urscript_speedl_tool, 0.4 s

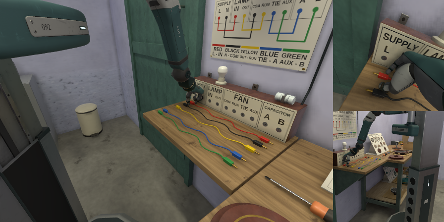R 133 353 795, -12 94 32, 93 0 37, 17, tips 16 24 124, 16 69 126, 6 43 74. Base. Camera 368, -1 45 89, 100 2 0

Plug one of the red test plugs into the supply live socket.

speedl(in_tool([0.000, 0.000, 0.000, 0.00, 0.00, 0.00]), a=5)
rq_move(237)
set_thumb([0.000, 0.018, 0.000])
set_index([0.001, -0.027, 0.001])
set_middle([0.000, 0.000, 0.000])
set_base([0.000, 0.000, 0.000])
